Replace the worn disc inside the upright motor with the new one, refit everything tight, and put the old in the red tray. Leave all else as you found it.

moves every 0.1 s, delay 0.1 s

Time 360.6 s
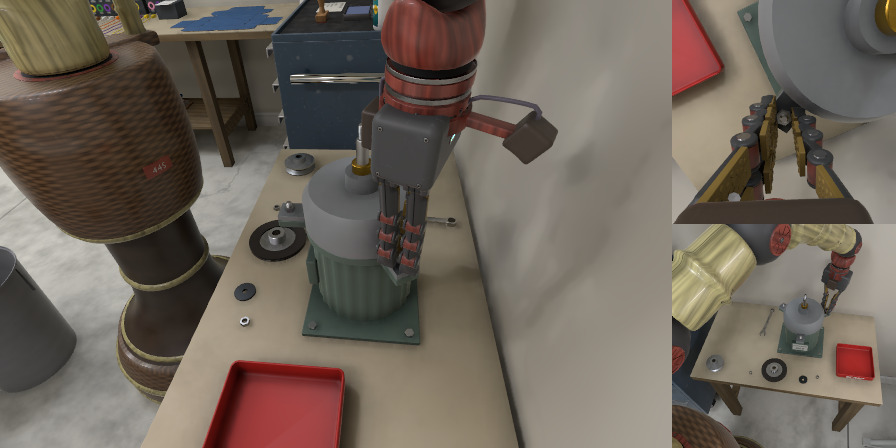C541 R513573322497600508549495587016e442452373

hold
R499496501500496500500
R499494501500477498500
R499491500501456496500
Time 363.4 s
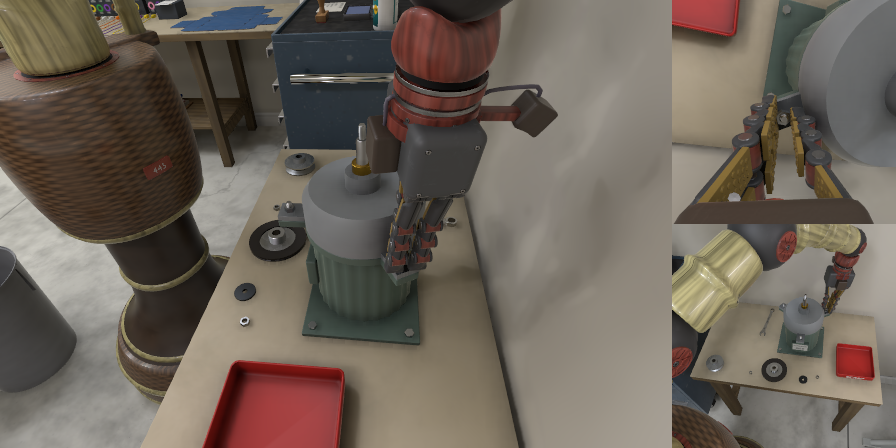C541 R513573322495599513499487599012e442455371

R498499500494534502500
R498499500498513501500
hold
R498499499500500500500
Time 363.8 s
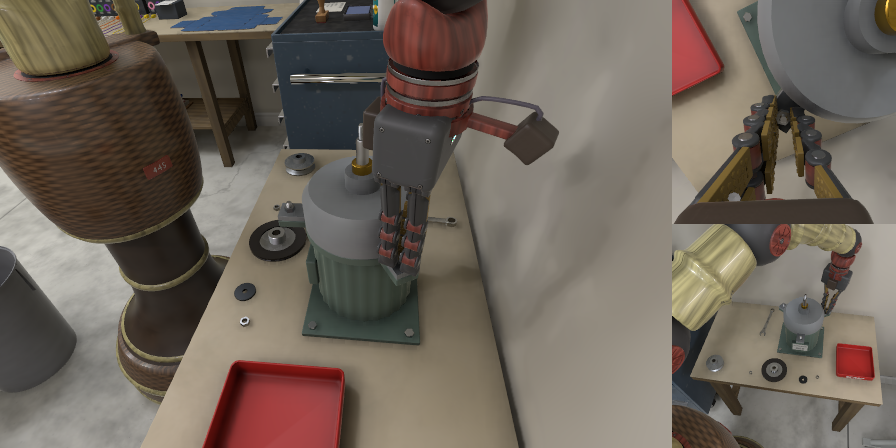C541 R513573322497600508549495587012e442452373

hold
R498499499500500500510
R498499499500500500508
hold
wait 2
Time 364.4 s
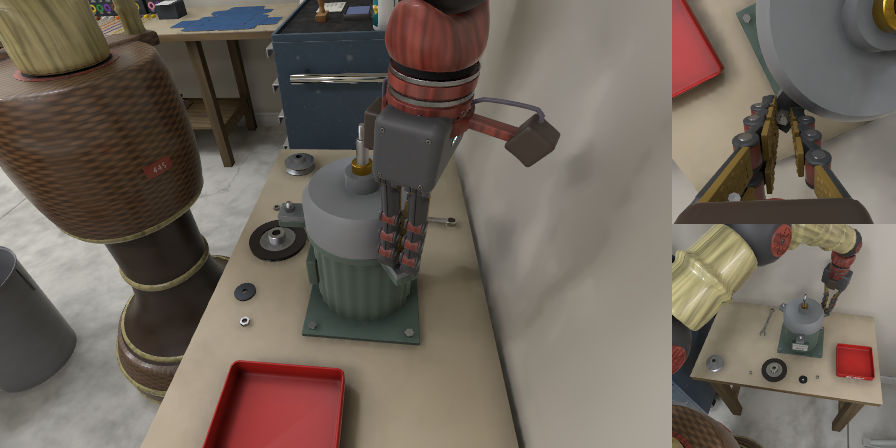C541 R513573322497600508550495587012e442452373

hold
R498497501500496499500
R499494501500476498500
R499491500501455497500
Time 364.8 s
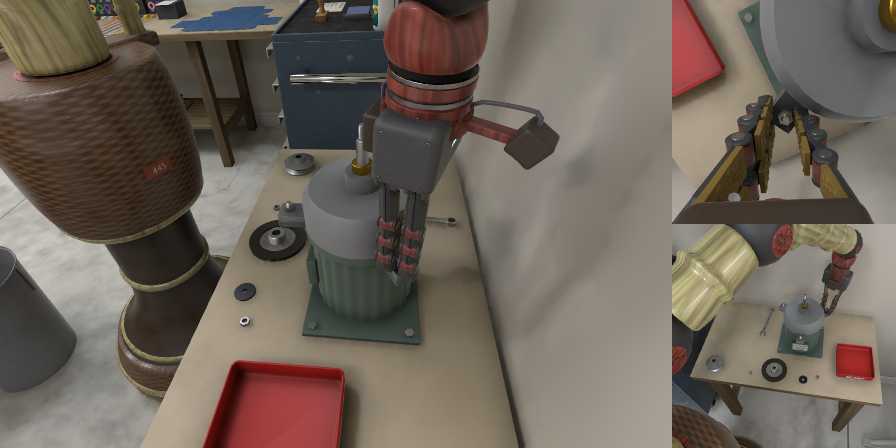C541 R513573322497600508548494588020e442452373

R500492499501445496500
R499496498502443495500
R499498499502442495500
R499499500502442496500
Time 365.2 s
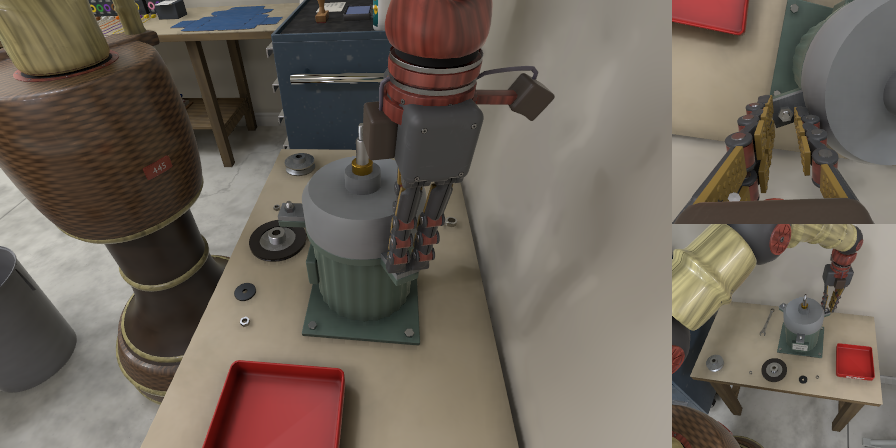C541 R513571321497600508478492597020e441451374

R499498502501442496500
R498499503502442496500
R498502502502442495500
R498505501502446496490
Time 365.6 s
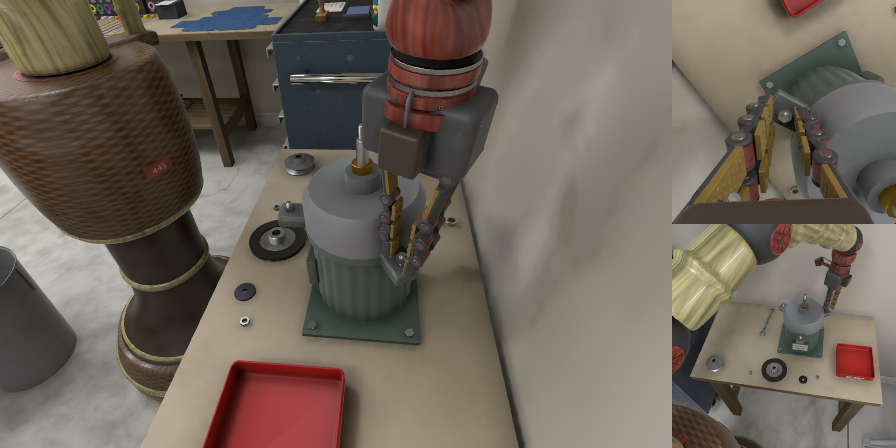C541 R513571322497600508413493548020e441451374

R498504500501466497500
R499501500500487499500
hold
R498498501
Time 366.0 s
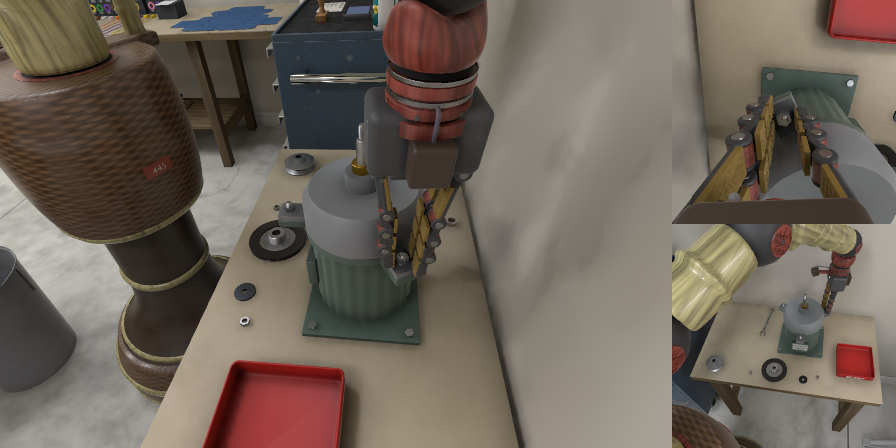C541 R513573322497600508400497499020e442452373

R498498501500500500500
R499498501500500500496
hold
R499498501500504500496
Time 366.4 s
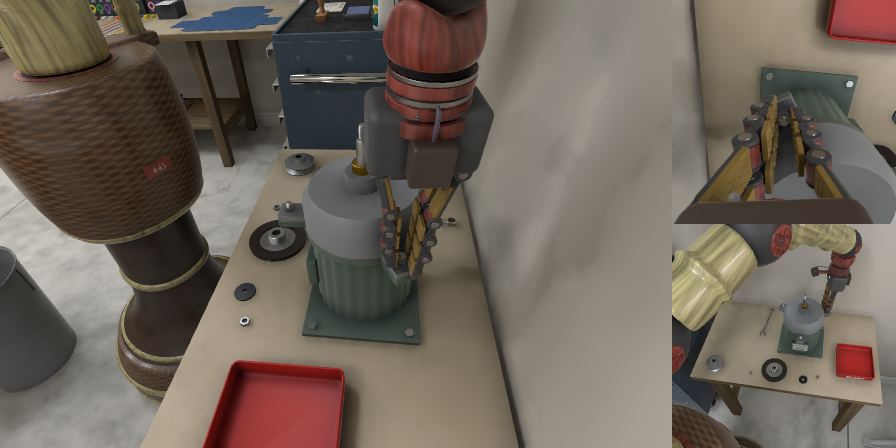C541 R513573322497600508400497499012e442452374

R499498501501523503500
R499498500502544505500
R499498500502555507500
R499498500501557508500
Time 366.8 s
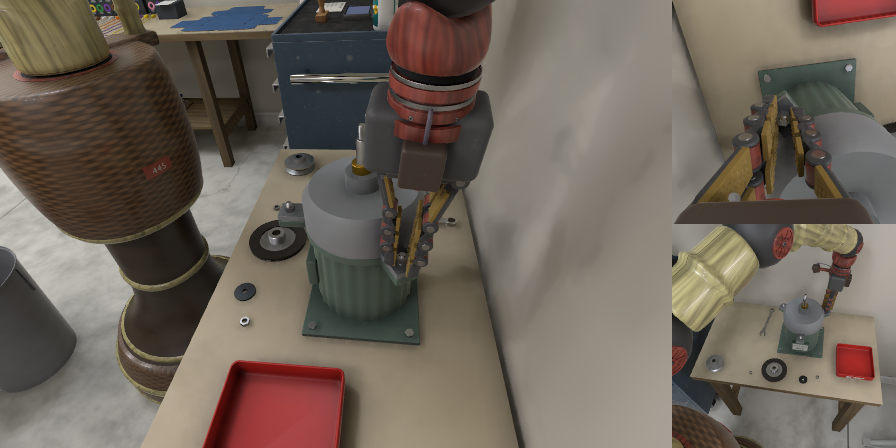C541 R513573322496599510405493530012e442454373

R499498500499557508500
R499498500497558508500
R499498500497558508500
R499498500497557507500
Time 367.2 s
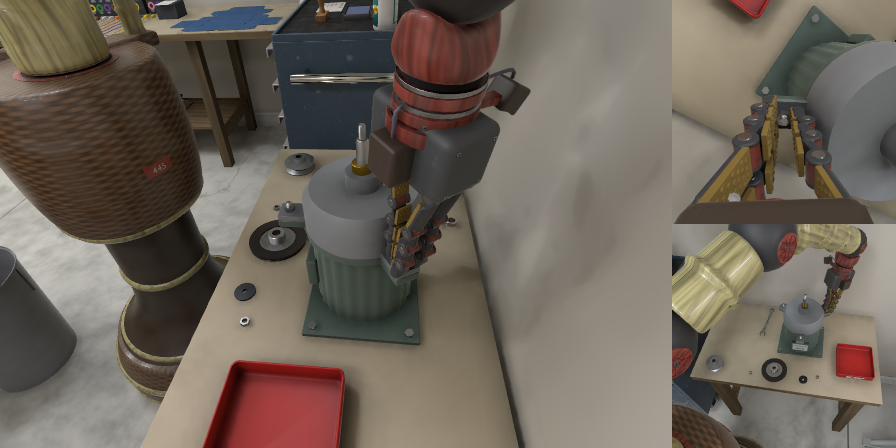C541 R513573322495599513459486590012e443456371

R499498500494557505500
R499499500492554504510
R499499500494535502508
hold
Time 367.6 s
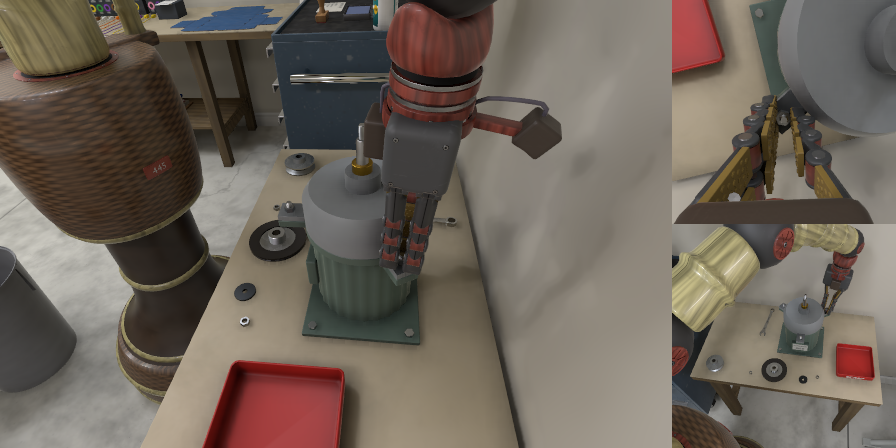C541 R513573322496599510538493592012e442453373

hold
R498498500500500500500
hold
R498497501500496500500
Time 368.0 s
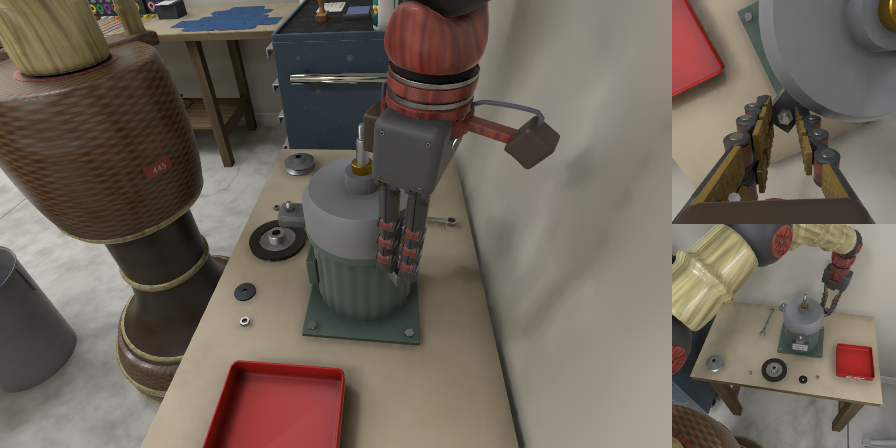C541 R513574322497600508549495587021e442452373

R499494501500477498500
R499491500501456496500
R499492499502444496500
R499496498502442496500
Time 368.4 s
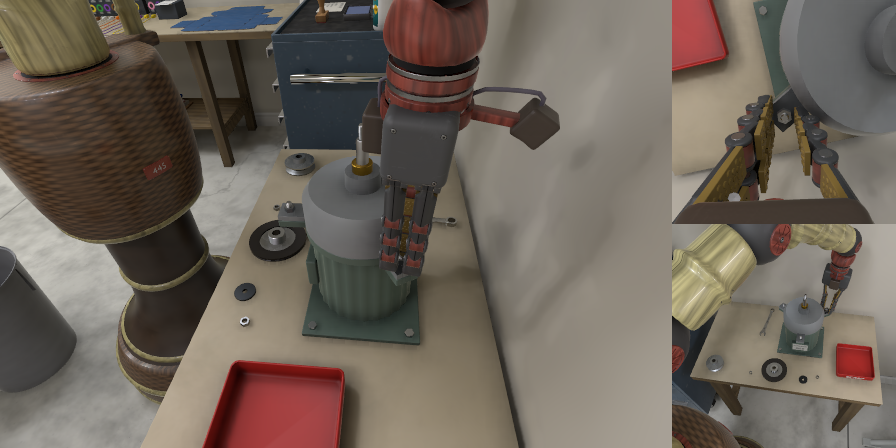C541 R513572322497600507519493598020e441451374

R500499498502442496500
R499499500502442495500
R498498502502442495500
R497498502501442495500
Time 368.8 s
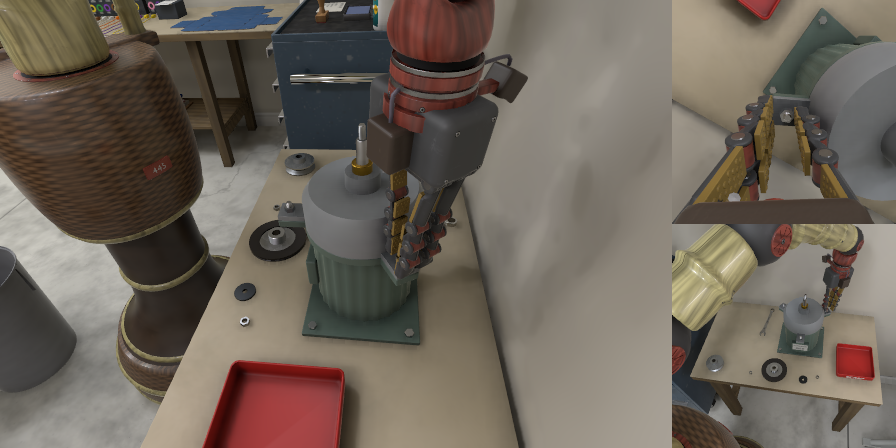C541 R513572321497600508440492580020e441452373

R498502502501442496500
R498506502502446496489
R499505501501466498500
R499501500500487499500
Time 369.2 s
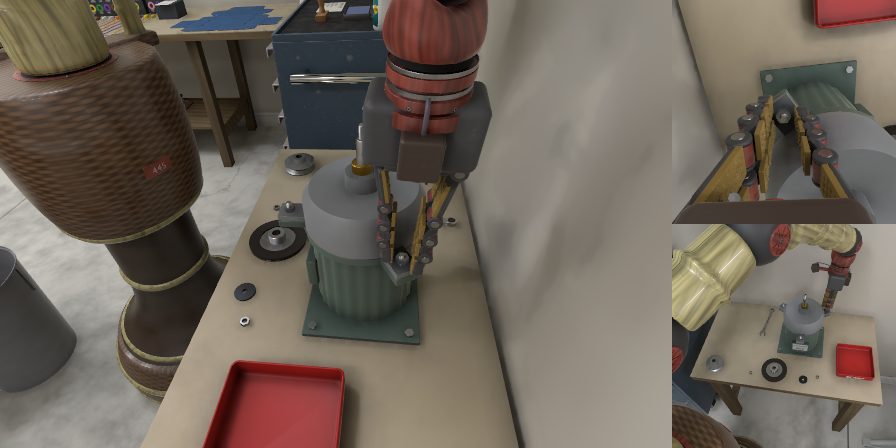C541 R513573322497600508401496510020e441452374

hold
hold
hold
hold
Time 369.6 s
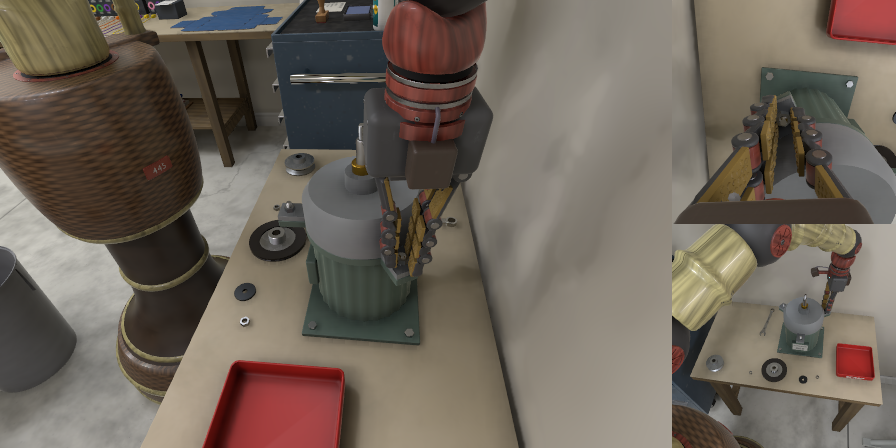C541 R513574322497600507400497499012e442452374

R499497501500500500497
R499497501500504500497
R499497500501523503497
R499497500502544505497
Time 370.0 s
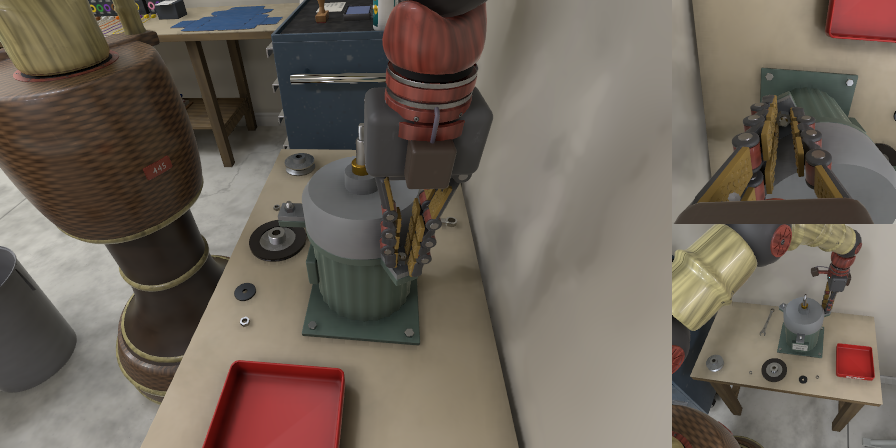C541 R513574322497600508400496504012e442452374

R499497500502555507505
R499497500501557507500
R499497500499558508500
R499498500497558508500
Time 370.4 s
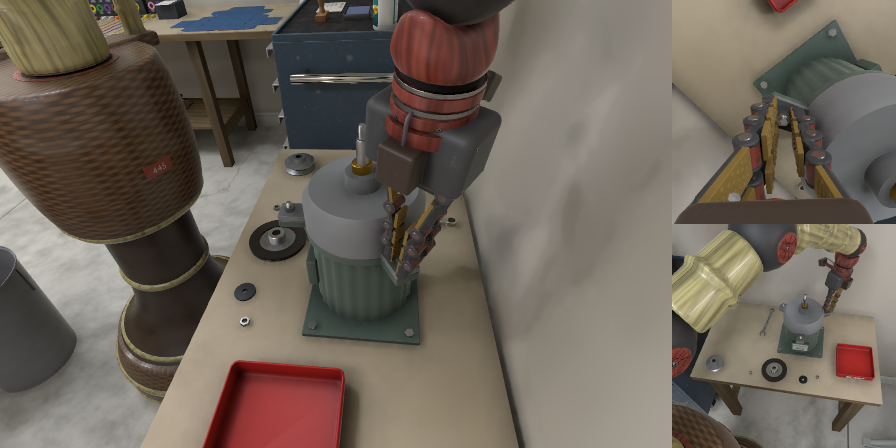C541 R513573322495599514441486579012e442456371

R499498500497557508500
R499498500496557507500
R499498500494558506500
R498498500492554504510
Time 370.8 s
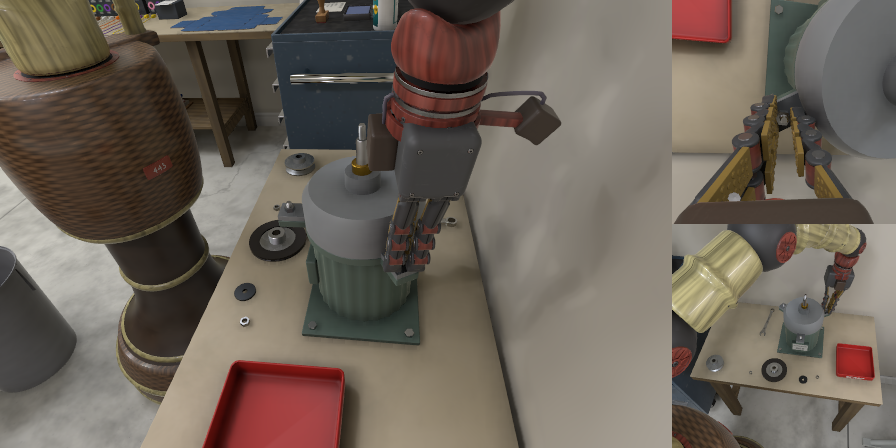C541 R513573322495599513510488599012e442455371

R498498500494534501508
R498499499498513500500
hold
hold
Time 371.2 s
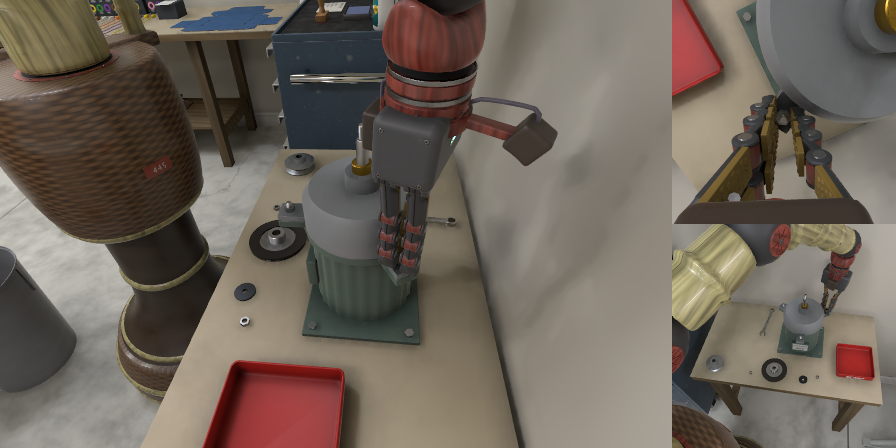C541 R513573322497600508549495587017e442452373

Re505502497
R498497501500496500500
R499494501500477498500
R499491501501456497500
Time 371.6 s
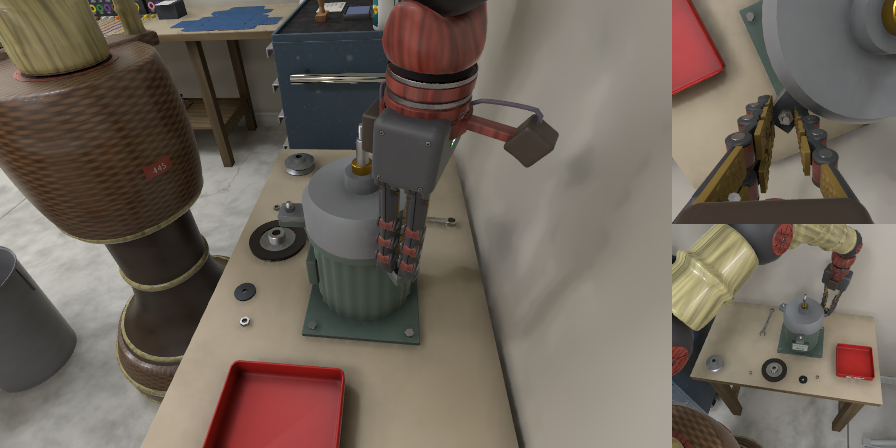C541 R513573322497600508544494589020e442452373

R499493499502445496500
R500496498502442496500
R499499498502442496500
R499498500502442495500
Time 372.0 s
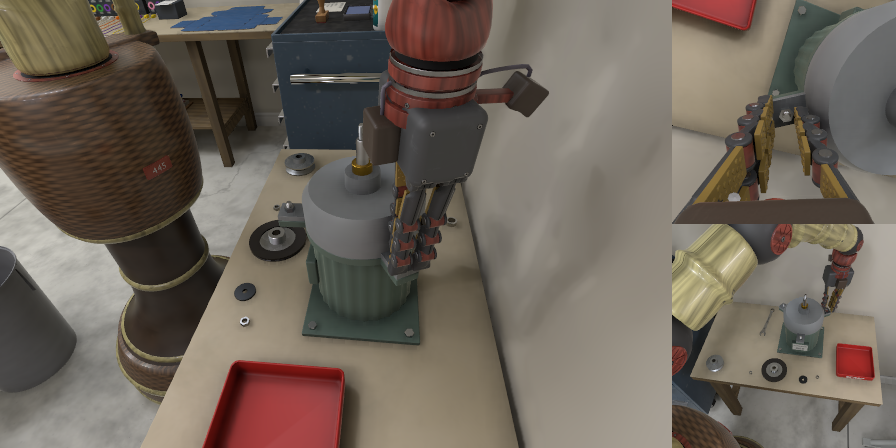C541 R513571321496600508468492594020e442451373

R498498502502442495500
R498498503501442495500
R498502502501442496500
R498505501502446496489
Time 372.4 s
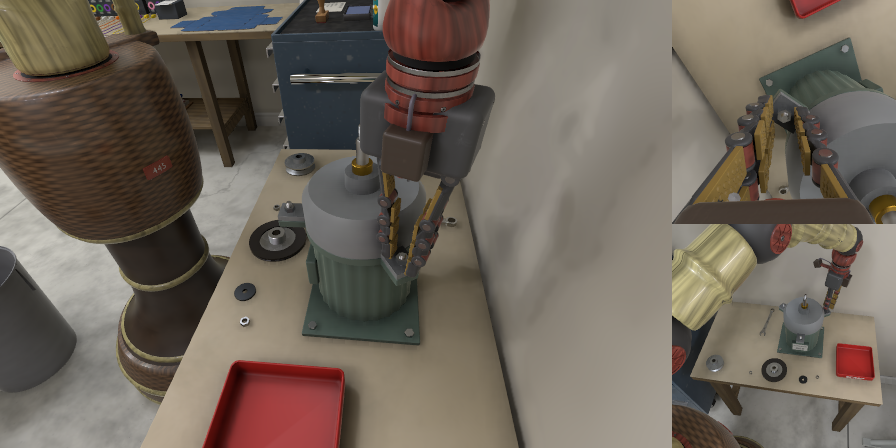C541 R513572322497600507408494539020e441451374

R498505501501466498500
R499501500500487499500
hold
hold
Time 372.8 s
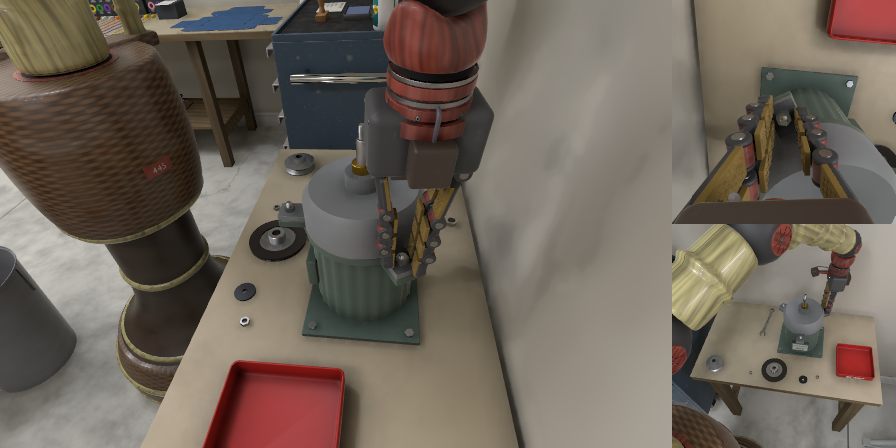C541 R513574322497600507400497499019e442452373

hold
hold
hold
R499498500500504500497
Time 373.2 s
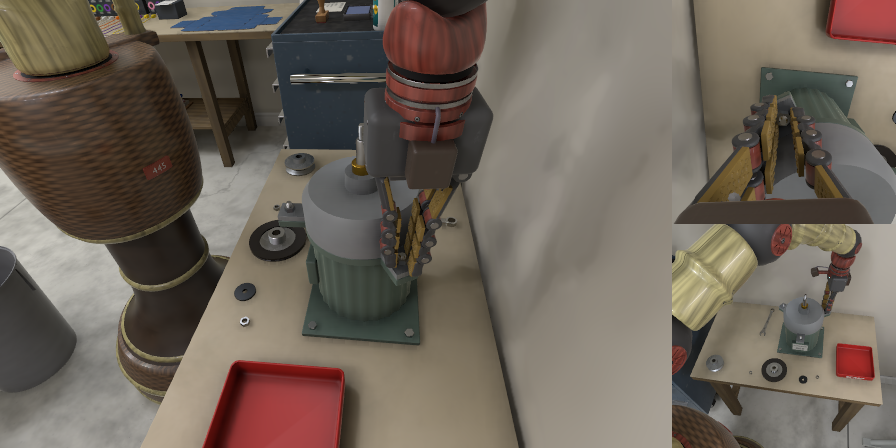C541 R513574322497600508400497499012e442452373

R499498500501523503497
R499498500502544505497
R499498500502555507505
R499498500500557507500
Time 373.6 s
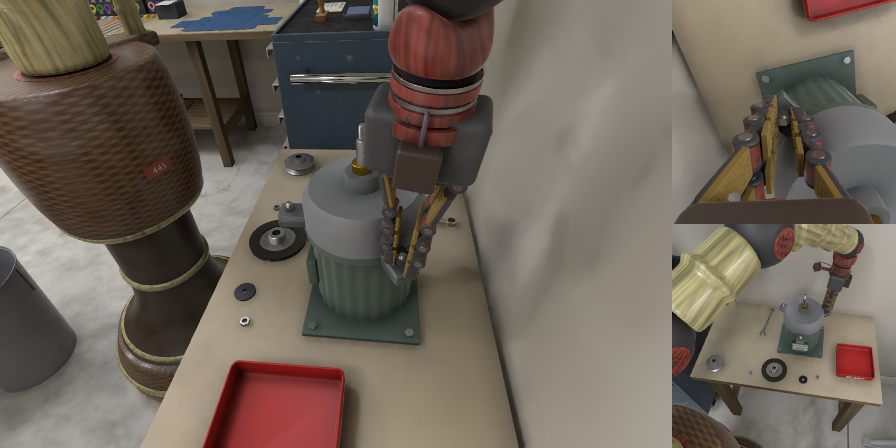C541 R513574322495599511409491539012e442454372

R499498500498558508500
R499498500498558508500
R499498499497557508500
R499498499496557507500
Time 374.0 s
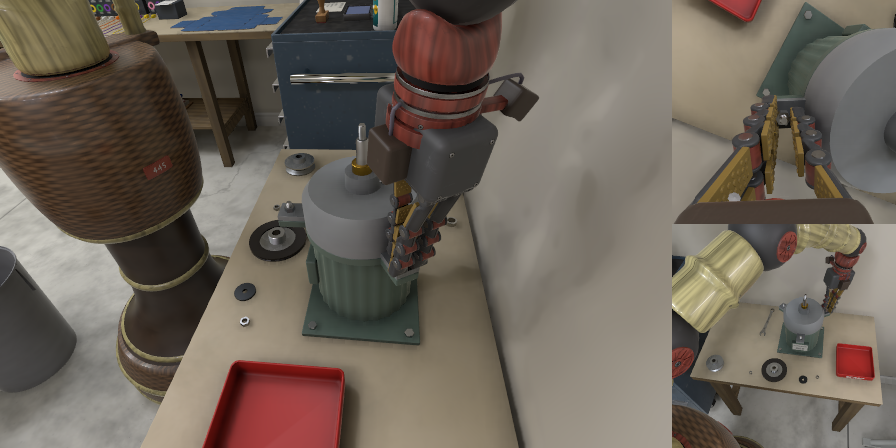C541 R513573322494599514479485597012e443456371

R498499500494558505500
R498499500492554503500
R498499500494534502500
R498499499498513501500
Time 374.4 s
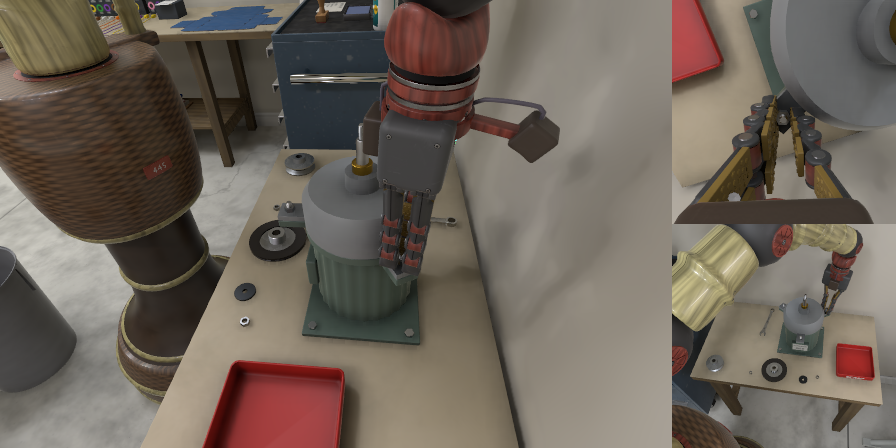C541 R513573322497600508545494589012e442453373

hold
hold
R498498500
hold
hold
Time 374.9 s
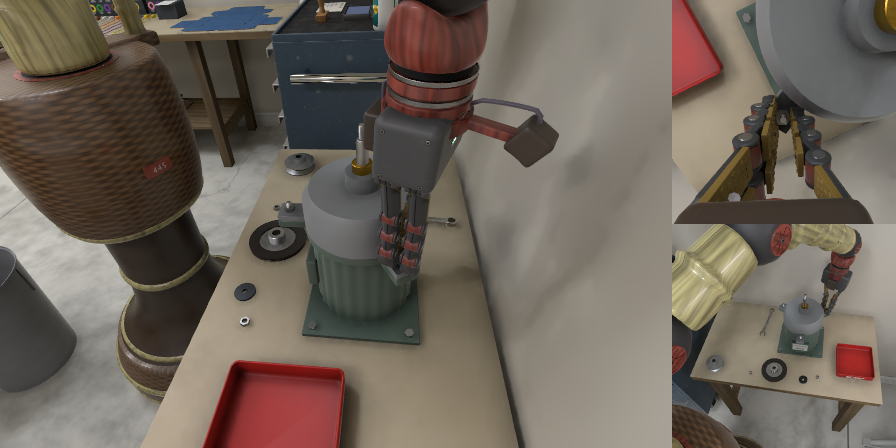C541 R513573322497600508549495587012e442452373

hold
R498498500500500500500
hold
hold
hold
R498498500500500500510
R498498500500500500508
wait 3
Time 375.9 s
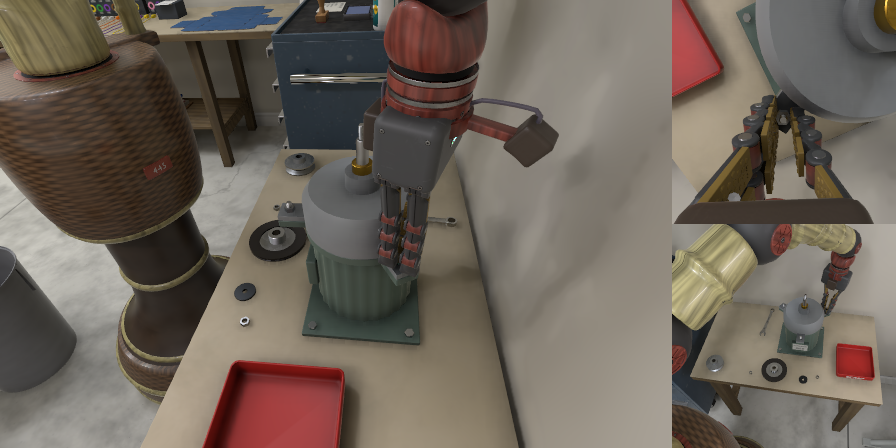C541 R513573322497600508549495587014e442452373

hold
R499498501500495499500
R499494500500474498500
R499492499501454497500
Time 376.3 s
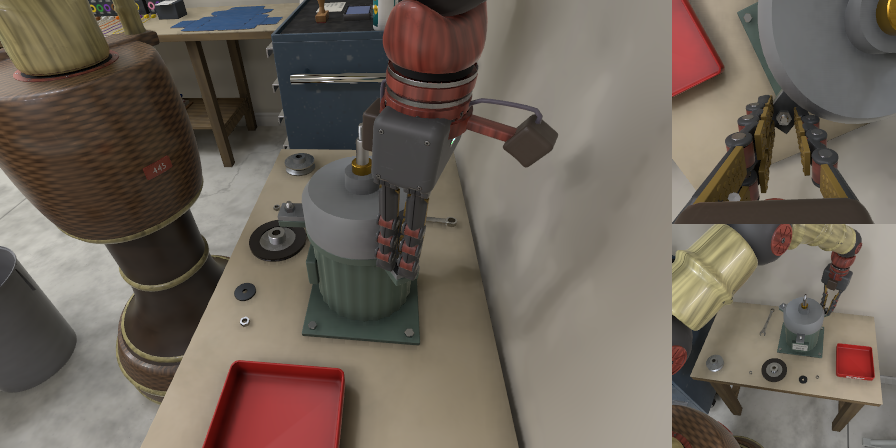C541 R513573322497600508547494588020e442452373

R499493498502444496500
R499497498502443496500
R499498498502442495500
R499498500502442495500
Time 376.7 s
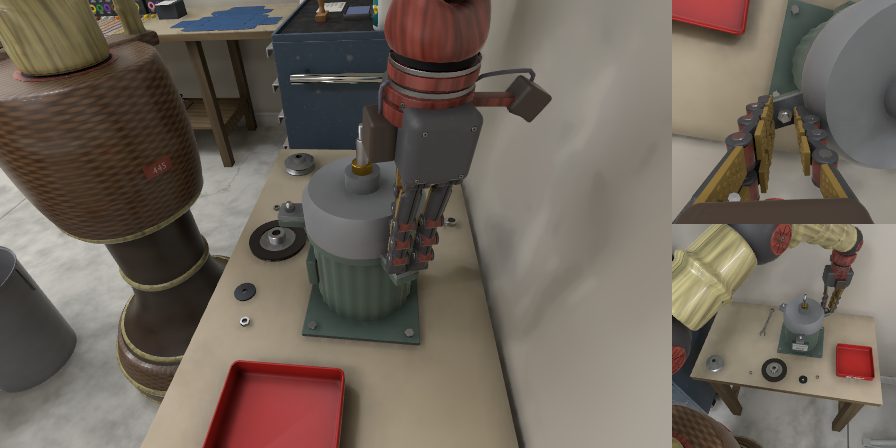C541 R513572321496600508476492597020e442451373

R498498501502442495500
R498499502501442496500
R498502502501442496500
R499505502502448496490
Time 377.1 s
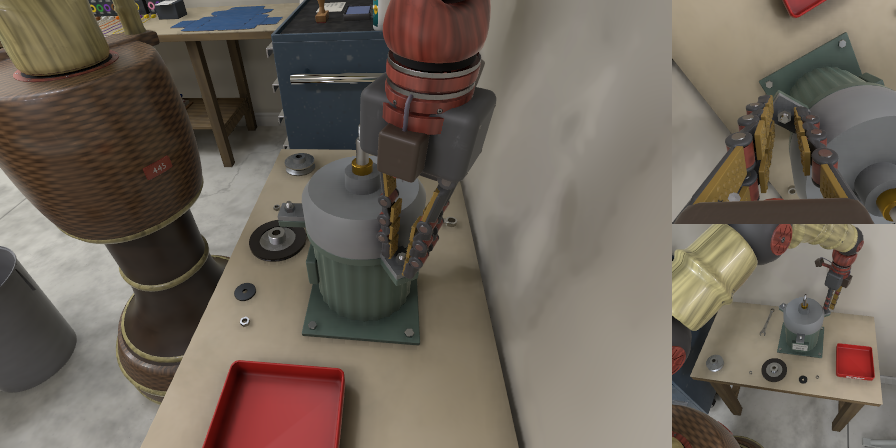C541 R513572321497600508412494546020e441451374

R499504501501468498500
R499501500500488499500
hold
hold
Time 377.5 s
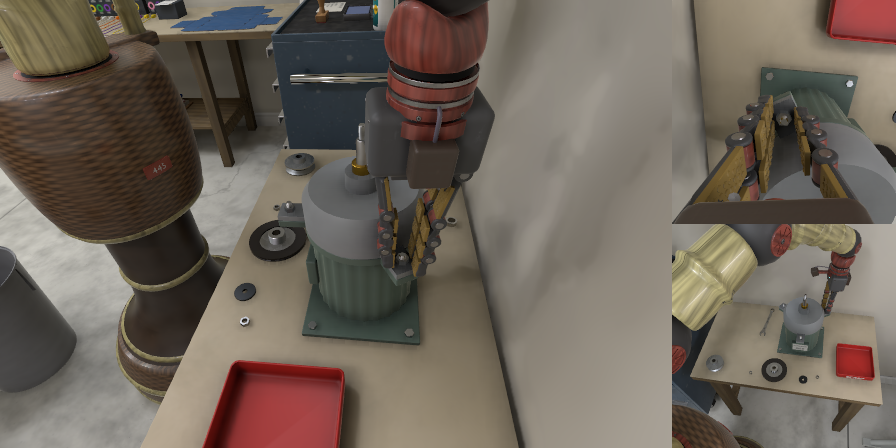C541 R513574322496600507400497499020e442452374

hold
hold
R499498500500500500496
hold
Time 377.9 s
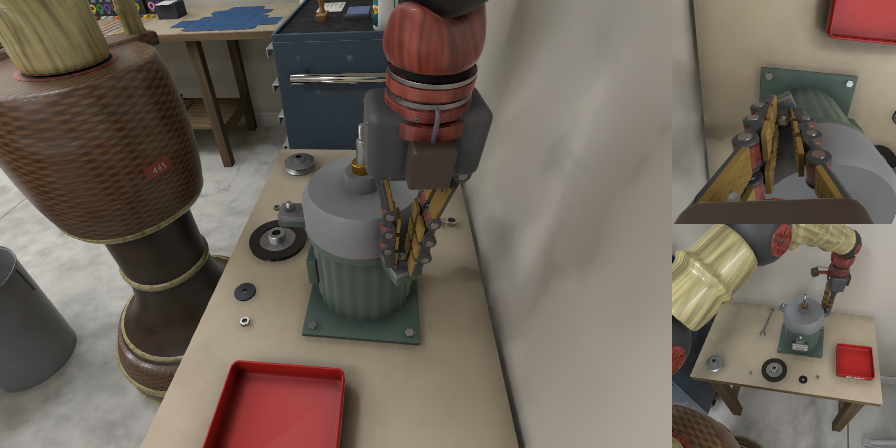C541 R512574322497600508400497499012e442452373

hold
R499498500500505500500
R499498500501526503500
R499498500502546506500
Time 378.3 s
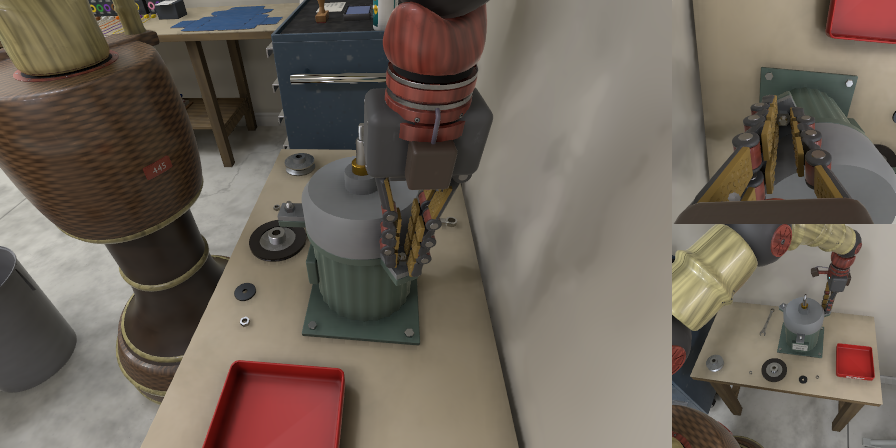C541 R512574322497600508400496501012e442452373

R499498499502556507500
R499498499500557508500
R499498499499558508500
R499499499497558508500
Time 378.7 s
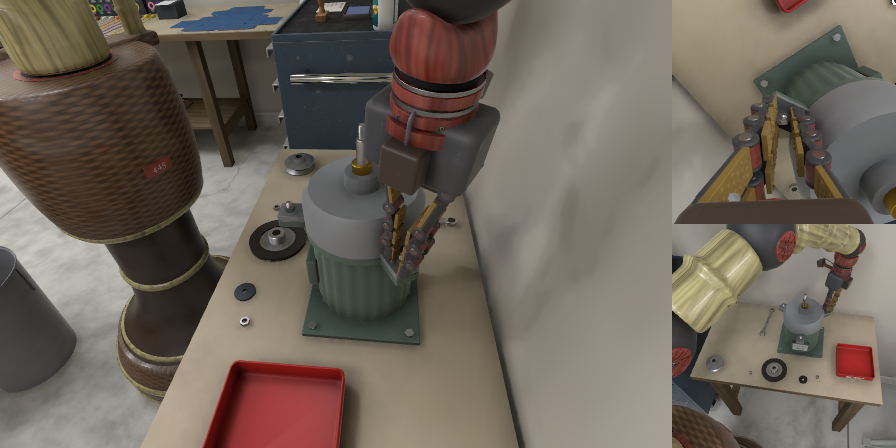C541 R513573322495599513427487567012e443455371

R499499499497558507500
R499499499496557507500
R498499499494558505500
R498499500492553503510
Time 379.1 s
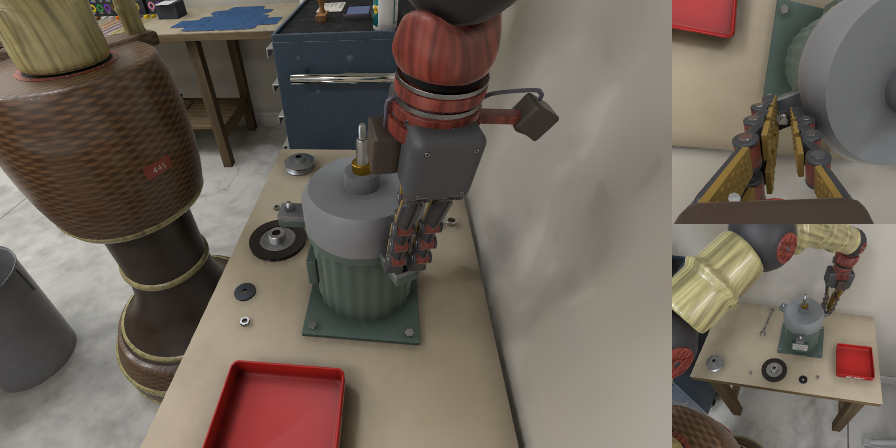C541 R513573322495599514501487599012e443456371

R498499500494532502508
R498499499497512501500
hold
hold
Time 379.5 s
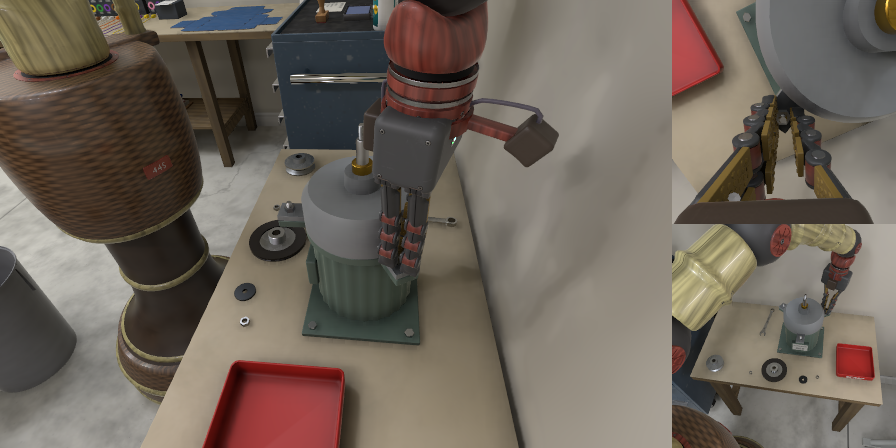C541 R513573322497600508549495587012e442452373

hold
R498498501500494500500
R498494501501474498500
R499491500502454496500
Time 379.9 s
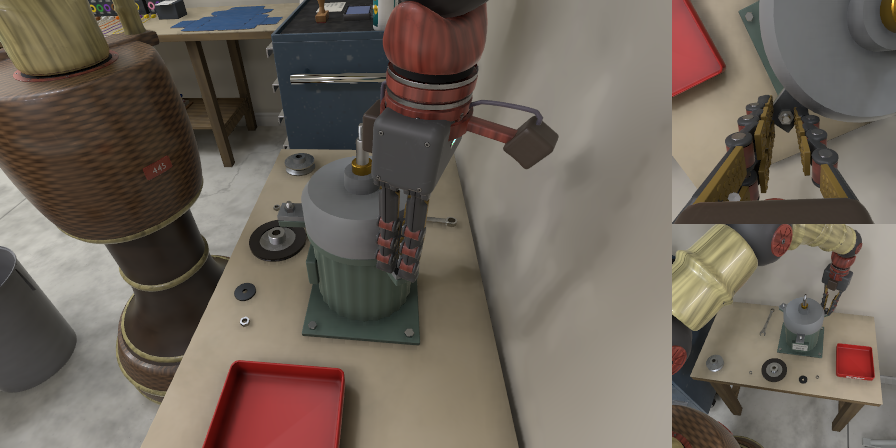C541 R513574322497600507547495588020e442452373

R499492499502444496500
R499497499502442496500
R500499499502442496500
R499499500502442495500
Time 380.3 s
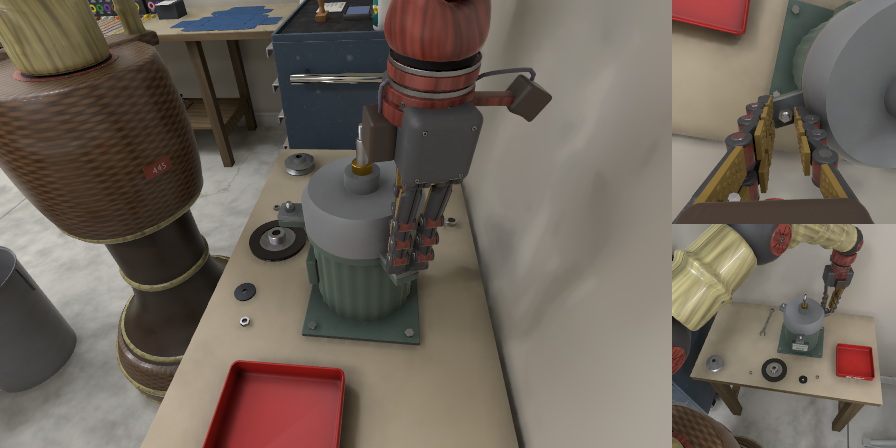C541 R513572321496600508476491597020e442452373

R498498501501442495500
R497499502501442495500
R498502502502442496500
R499505502502448497490
